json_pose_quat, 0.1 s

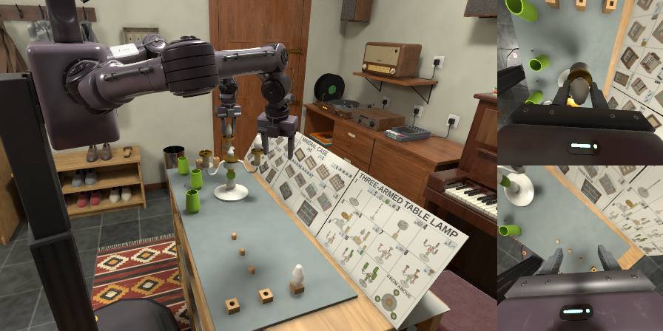R 531 -361 369, 18 11 -98, 53 -85 0, 68. L 647 151 276, -1 0 -100, 97 -22 -1, 38. Base. Camera -22 -1033 714, 50 76 -41, 84 -55 1
{"right": {"position": [0.531, -0.361, 0.369], "rotation": [0.029, -0.956, -0.275, -0.102], "gripper": 0.068}, "left": {"position": [0.647, 0.151, 0.276], "rotation": [0.001, -0.782, -0.623, 0.005], "gripper": 0.038}, "base": [0.000, 0.000, 0.000]}

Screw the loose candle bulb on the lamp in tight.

{"left": {"position": [0.646, 0.152, 0.277], "rotation": [0.004, -0.781, -0.624, 0.008], "gripper": 0.043}, "base": [0.000, 0.000, 0.001]}
